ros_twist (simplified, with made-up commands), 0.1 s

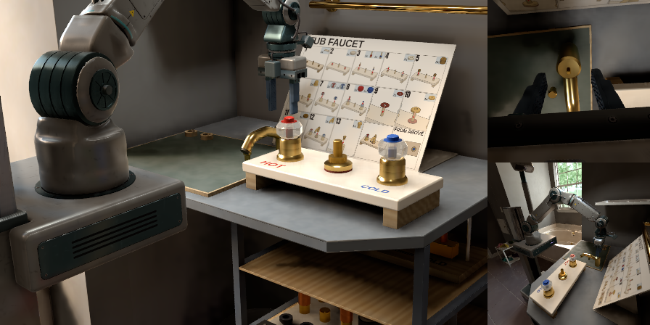R 674 86 127, 0 0 -100, 1 -100 0, 54. Base. Camera -558 -961 496, 69 66 -30, 68 -73 -4

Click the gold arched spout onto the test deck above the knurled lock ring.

twist: {linear: {x: 0.000, y: 0.000, z: 0.000}, angular: {x: 0.00, y: 0.00, z: 0.00}}
gripper: {position: 0.054}
cmd_vel: {linear: {x: 0.000, y: 0.000}, angular: {z: 0.00}}
